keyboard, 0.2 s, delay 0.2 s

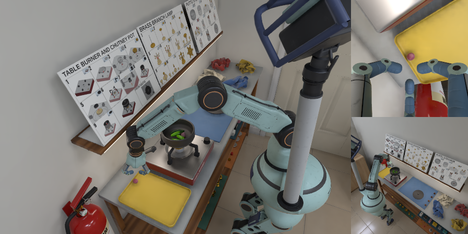R -245 873 694, -17 98 11, 4 12 -99, 31, tips 0 -23 133, 20 12 132, -20 12 132. Base. Camera 1791, -4 62 78, 100 7 0

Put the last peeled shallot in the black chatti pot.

> a2 f4 s2 x1
